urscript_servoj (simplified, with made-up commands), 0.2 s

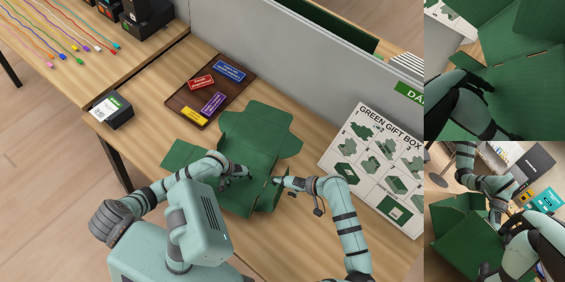R joints 53 57 -31 101 137 -79 -31, 483 -128 123, -1 35 -94, -4 94 35, 31, tips 13 10 91, 13 70 91, 5 36 62. L joints 40 16 -26 109 61 -103 37, 497 27 12, 1 -1 -100, -73 68 -2, 54, tips 15 7 102, 13 -82 106, 5 -37 62. Torso joints 187. Base. Camera -116 -202 1356, 45 26 -85, 48 -88 -1
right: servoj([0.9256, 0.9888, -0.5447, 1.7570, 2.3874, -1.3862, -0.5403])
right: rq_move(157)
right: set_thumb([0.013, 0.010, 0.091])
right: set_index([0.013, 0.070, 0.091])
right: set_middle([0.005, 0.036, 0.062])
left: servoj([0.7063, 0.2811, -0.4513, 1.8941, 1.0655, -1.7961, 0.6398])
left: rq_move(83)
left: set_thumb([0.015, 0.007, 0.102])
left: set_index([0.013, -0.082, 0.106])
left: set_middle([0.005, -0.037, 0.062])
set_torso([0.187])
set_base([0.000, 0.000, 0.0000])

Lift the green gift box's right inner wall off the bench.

right: servoj([0.8830, 1.0536, -0.5001, 1.7154, 2.4888, -1.4605, -0.6040])
right: rq_move(156)
right: set_index([0.013, 0.069, 0.091])
right: set_middle([0.005, 0.036, 0.063])
left: servoj([0.7002, 0.2800, -0.4596, 1.8787, 1.0598, -1.7904, 0.6316])
left: rq_move(129)
left: set_thumb([0.016, 0.005, 0.102])
left: set_index([0.015, -0.073, 0.107])
set_base([0.000, 0.000, -0.0003])
